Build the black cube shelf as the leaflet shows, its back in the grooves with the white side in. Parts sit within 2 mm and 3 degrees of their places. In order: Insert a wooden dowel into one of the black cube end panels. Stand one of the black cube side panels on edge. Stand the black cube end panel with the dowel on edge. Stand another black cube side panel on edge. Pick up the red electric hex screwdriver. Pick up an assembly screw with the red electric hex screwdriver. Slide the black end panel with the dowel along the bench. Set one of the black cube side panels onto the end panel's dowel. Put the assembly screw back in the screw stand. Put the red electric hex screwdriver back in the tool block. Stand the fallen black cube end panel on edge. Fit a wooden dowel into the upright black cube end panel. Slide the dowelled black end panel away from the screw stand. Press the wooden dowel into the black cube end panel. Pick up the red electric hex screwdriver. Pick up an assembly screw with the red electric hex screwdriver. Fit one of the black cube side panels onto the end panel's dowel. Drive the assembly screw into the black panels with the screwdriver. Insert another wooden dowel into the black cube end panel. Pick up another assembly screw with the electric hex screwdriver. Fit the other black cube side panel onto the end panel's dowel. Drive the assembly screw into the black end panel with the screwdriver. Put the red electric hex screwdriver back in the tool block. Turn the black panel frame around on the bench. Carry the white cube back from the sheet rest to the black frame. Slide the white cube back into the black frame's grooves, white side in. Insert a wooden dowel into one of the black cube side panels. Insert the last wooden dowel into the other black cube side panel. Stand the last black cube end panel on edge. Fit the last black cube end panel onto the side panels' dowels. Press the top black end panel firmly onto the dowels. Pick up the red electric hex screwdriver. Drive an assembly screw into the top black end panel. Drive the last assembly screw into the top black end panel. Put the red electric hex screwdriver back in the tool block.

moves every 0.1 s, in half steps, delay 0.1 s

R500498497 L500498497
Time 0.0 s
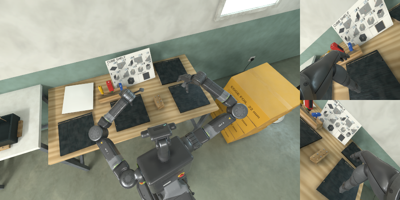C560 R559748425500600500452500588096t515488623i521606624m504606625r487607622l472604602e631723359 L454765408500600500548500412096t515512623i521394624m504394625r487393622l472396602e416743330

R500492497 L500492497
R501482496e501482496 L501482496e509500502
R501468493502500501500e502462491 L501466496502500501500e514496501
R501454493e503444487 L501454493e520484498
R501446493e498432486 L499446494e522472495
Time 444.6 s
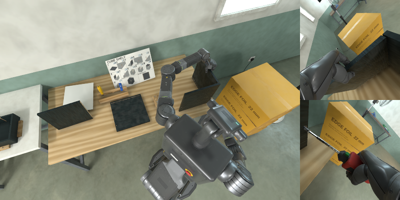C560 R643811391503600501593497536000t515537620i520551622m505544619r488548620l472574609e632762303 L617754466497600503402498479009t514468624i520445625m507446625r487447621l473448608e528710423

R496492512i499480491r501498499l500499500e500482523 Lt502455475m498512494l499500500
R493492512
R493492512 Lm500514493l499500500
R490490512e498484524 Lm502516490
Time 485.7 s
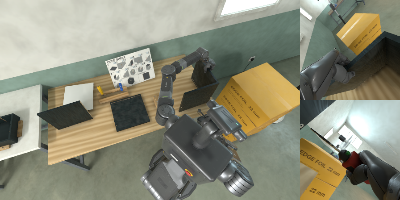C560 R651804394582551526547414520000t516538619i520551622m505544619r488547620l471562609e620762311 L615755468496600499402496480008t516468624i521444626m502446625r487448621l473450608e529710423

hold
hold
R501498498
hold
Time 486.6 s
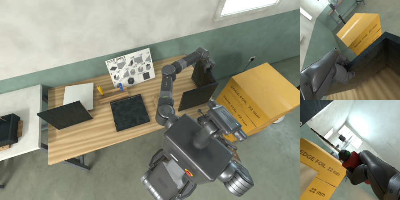C560 R652804394582551525547414520000t516538619i520551622m505544619r488547620l472562609e620762311 L615755468496600499402496480008t515468624i520444625m501446625r487448621l472450609e529710423

hold
hold
hold
hold
hold
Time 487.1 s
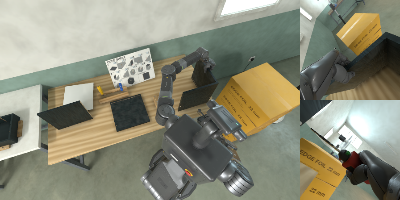C560 R652804394582551525547414520000t516538619i520551622m505544619r488547620l472562609e620762311 L615755468496600499402496480008t515468624i520444625m501446625r487448621l471450609e529710423

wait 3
Lt504453472i499524488m504515492r500503499
Rt500528487l501498500
hold
hold
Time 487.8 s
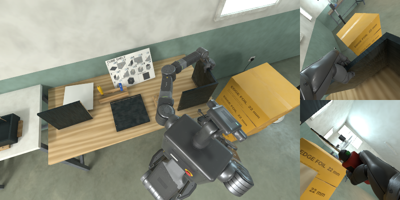C560 R652804394582551525547414520000t516538619i520551622m505544619r488547620l472562609e620762311 L615755468496600499402496480008t514469624i521445625m501446625r487448622l471449609e529710423

hold
L500492497
hold
hold
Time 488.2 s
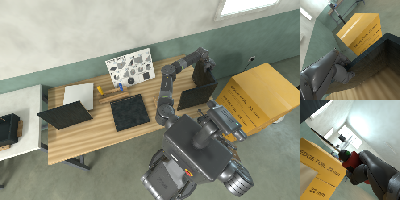C560 R652804394582551525547414520000t516538619i520551622m505544619r488547620l472562609e620762311 L615755468496600499402496480008t514469624i521445625m501446625r487447622l471449609e529710423

hold
L500490497
hold
L501490496
hold
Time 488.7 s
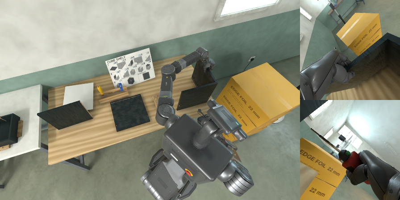C560 R652804394582551525547414520000t516538619i520551622m505544619r488547620l472562609e620762311 L614755468496600499402496480008t514469624i521445625m501446625r487447622l471449609e528710423

hold
L499490494
hold
Lm504516491l501502499
L500492497
L500498497t502466485i499516493m502511495r501503499
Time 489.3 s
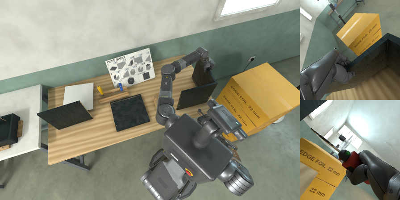C560 R652804394582551525547414520000t516538619i520551622m505544619r488547620l472562609e620762310 L614755468496600499402496480009t514468624i521444625m502446626r487447622l471449609e528710423

Lt500492498i500504499m498504498r500501500l499500500
Lt499501500i500499500m496500500r500499500l499499500
L499496494i500498500m498499500r500498500l499498500
Lt500500499i500498500m499498500r500497500l500497500
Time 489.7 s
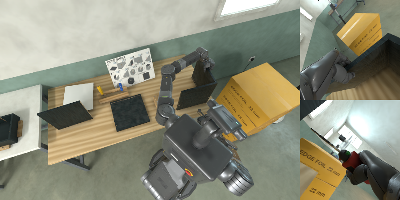C560 R652804394582551525547414520000t516538619i520551622m505544619r488547620l472562609e620762310 L614755468496600499402496480011t514470624i521444626m503446626r487447622l471449609e528710423

Lt500500499i500497500m499497500r500497500l500497500
Rt499528487r501500500l502497499 Lt501503499i500494500m499491499r500491500l500492500
Lt501507500i500489500m500488500r500486500l500487501
Lt501511500i500486500m502488500r499484500l501480501
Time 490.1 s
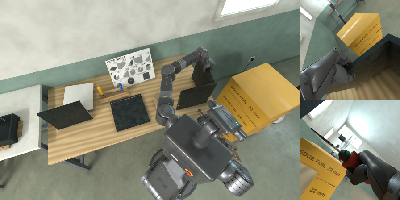C560 R652804394582551525547414520000t516538619i520551622m505544619r488547620l472562609e620762311 L614755468496600499402496480017t514473624i521441625m501443626r487443622l471445609e528710423

Rr500498499l501499500 Lt501507500m502490500r500490500l501487501
Lt501502501m502494500r501495500l501491499
Lt500498501
Lt500498500m501499500
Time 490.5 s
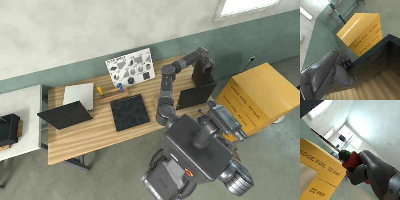C560 R652804394582551525547414520000t516538619i520551622m505544619r488547620l472561609e620762311 L614755468496600499402496480041t515483624i521426625m503427625r487426622l472425610e528710423

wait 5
L500498497
hold
hold
hold
hold
Rr500500501
hold
hold
Rr500501500
L501492496
R501496496499500502500 L504474495
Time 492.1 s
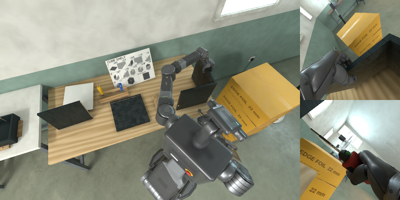C560 R652804394582551525547414520000t516538619i520551622m505544619r488548621l472561609e620762311 L614755468496600499402496480040t515481624i521426625m504426625r487426622l472423609e528710423

R501496493497500503500t500528487r500497499 L504450495
R503496490498500506500 L495418493500504500500
R502494488498498509500 L479402485500510500500
R502494488498498509500r500502501 L449414471498522499500
